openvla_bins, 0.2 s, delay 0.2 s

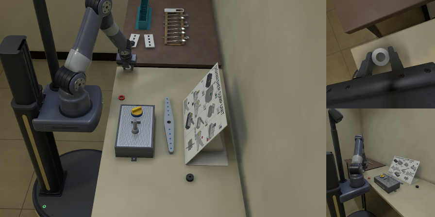R -200 -236 2145, 1 39 92, 100 7 -3, 34. Base. Camera 1332, 2 -73 -69

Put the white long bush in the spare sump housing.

129 118 106 128 137 136 0 128 128 128
